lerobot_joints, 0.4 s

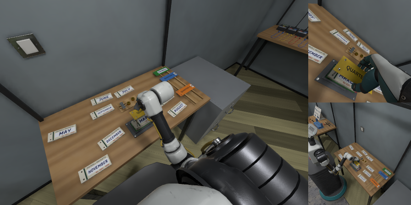R joints 8 6 130 8 -99 1, 436 -229 128, -1 1 -100, 100 8 -1, 53, tips 15 11 125, 21 80 126, 4 80 126, -12 78 122, -28 76 109. Torso joints 360. Base. Head -34 49. Camera 89 -38 659, 51 -38 -77, -56 -83 3
{"j1.pos": 7.9, "j2.pos": 5.6, "j3.pos": 130.2, "j4.pos": 7.9, "j5.pos": -99.0, "j6.pos": 1.0, "grip.pos": 56, "thumb_x.pos": 15.0, "thumb_y.pos": 11.2, "thumb_z.pos": 125.0, "index_x.pos": 21.3, "index_y.pos": 79.5, "index_z.pos": 125.5, "middle_x.pos": 4.4, "middle_y.pos": 79.6, "middle_z.pos": 125.7, "ring_x.pos": -12.1, "ring_y.pos": 78.5, "ring_z.pos": 122.1, "little_x.pos": -27.6, "little_y.pos": 76.0, "little_z.pos": 109.4, "t1.pos": 360.0, "forward.pos": 0.0, "left.pos": 0.0, "turn_left.pos": 0.0, "pan.pos": -34.3, "tilt.pos": 48.6}

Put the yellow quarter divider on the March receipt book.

{"j1.pos": 7.7, "j2.pos": 3.8, "j3.pos": 130.0, "j4.pos": 5.1, "j5.pos": -98.5, "j6.pos": -1.4, "grip.pos": 40, "thumb_x.pos": 14.6, "thumb_y.pos": 14.9, "thumb_z.pos": 124.9, "index_x.pos": 21.2, "index_y.pos": 78.4, "index_z.pos": 125.4, "middle_x.pos": 4.4, "middle_y.pos": 77.7, "middle_z.pos": 125.2, "ring_x.pos": -12.1, "ring_y.pos": 78.3, "ring_z.pos": 122.1, "little_x.pos": -27.5, "little_y.pos": 75.9, "little_z.pos": 109.4, "t1.pos": 360.0, "forward.pos": 0.1, "left.pos": 0.0, "turn_left.pos": 0.0, "pan.pos": -34.2, "tilt.pos": 48.6}
